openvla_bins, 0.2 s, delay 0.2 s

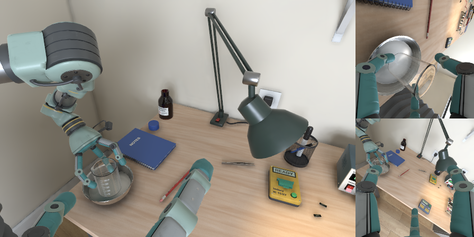R -34 104 190, 19 -13 97, 96 24 -16, 142, tips 0 -82 147, 71 41 147, -71 41 147. L -206 156 614, 60 80 4, 77 -57 -29, 95, tips 0 56 146, 47 -28 146, -49 -28 146. Camera 551, 0 -83 -56

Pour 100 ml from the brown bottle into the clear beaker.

128 128 128 128 128 128 255 128 128 128 128 128 128 128 128 128 128 125 126 128 128 128 171 128 128 128 128 128 128 128 128 128
